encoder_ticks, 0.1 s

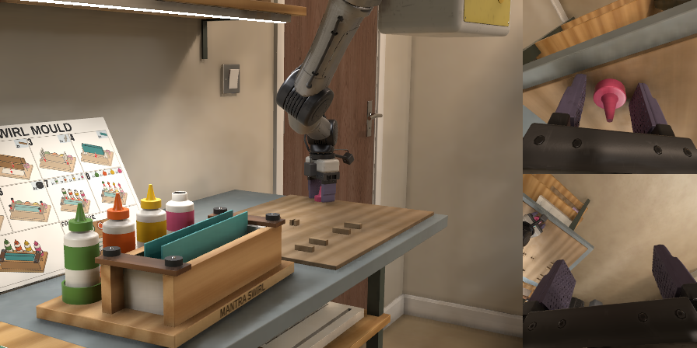R joints 32 131 -38 130 118 -70 40, 250 -500 536, 0 0 -100, -49 -87 0, 94. L joints 36 -8 -81 57 36 -75 -46, 391 -127 23, 0 0 -100, -91 42 0, 54. Torso joints 760. Base. Camera -618 1446 388, 60 -78 -16, -79 -61 0
2408,3539,1614,3525,3389,1253,2502,94,2460,1958,1130,2701,2455,1194,1520,54,760,0,0,2048

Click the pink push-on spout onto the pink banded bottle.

2408,3539,1614,3525,3389,1253,2502,94,2460,1958,1130,2701,2455,1194,1520,27,760,0,0,2048
